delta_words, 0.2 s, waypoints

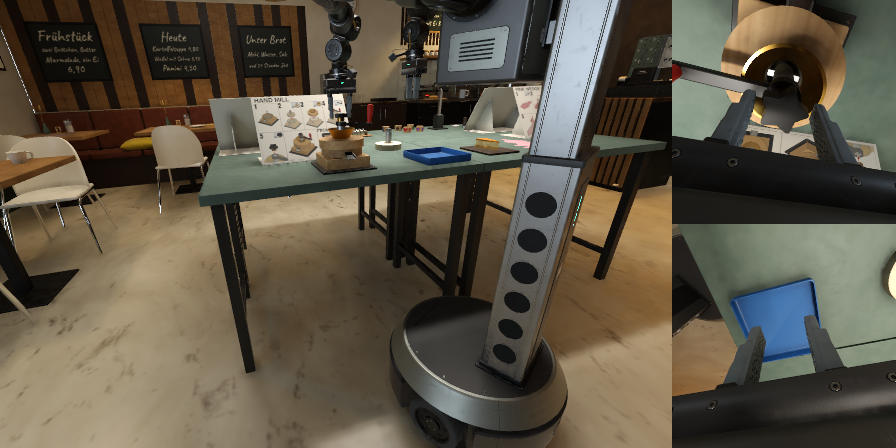R 295 18 1276, 0 100 0, -29 0 96, 42. L 14 74 1199, 0 100 0, -95 0 -30, 57. Base. Camera 1049, -1 40 92, 100 4 0

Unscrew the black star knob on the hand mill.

R right 0 L up 1 cw 32 B500500500
